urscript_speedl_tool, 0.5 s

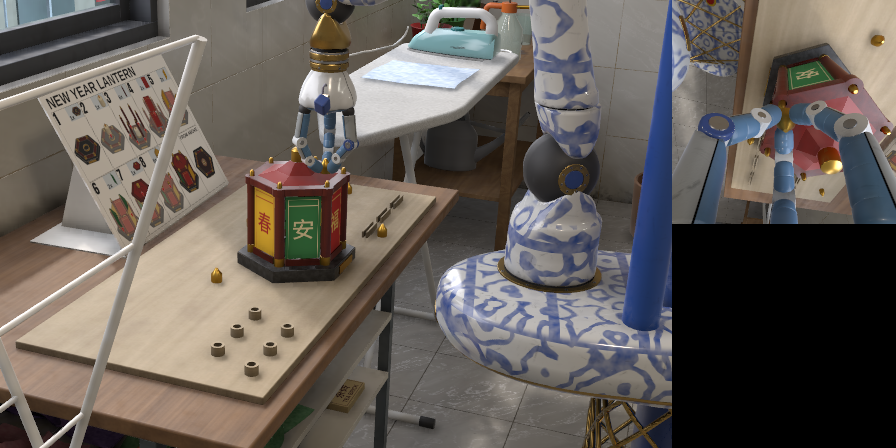R -2 466 1463, 0 100 -1, -82 0 57, 11, tips 0 -11 146, 12 7 146, -13 8 146. Base. Camera 671, 1 36 93, 100 -3 0

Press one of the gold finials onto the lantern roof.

speedl(in_tool([-0.001, -0.003, 0.006, 0.00, 0.00, 0.00]), a=5)
rq_move(255)
set_thumb([0.000, -0.012, 0.010])
set_index([0.016, 0.010, 0.016])
set_middle([-0.016, 0.010, 0.016])
set_base([0.000, 0.000, 0.000])
